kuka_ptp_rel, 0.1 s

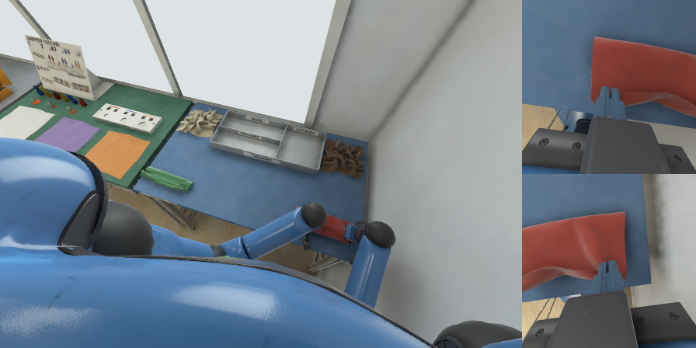R joints 9 -18 123 2 -92 -7, 370 -254 83, 23 0 -97, -2 -100 0, 2. L joints -50 3 102 -10 -96 47, 374 -71 83, 23 -1 -97, -2 -100 0, 2. Torso joints 766. Base. Camera 94 20 856, 49 15 -86, 29 -96 0

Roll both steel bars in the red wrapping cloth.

R: PTP_REL {A1 0.23, A2 -1.35, A3 0.13, A4 0.16, A5 1.91, A6 -0.29}
R: GRIP(0.0)
L: PTP_REL {A1 -0.79, A2 -0.79, A3 0.12, A4 -0.45, A5 0.92, A6 0.88}
L: GRIP(0.0)
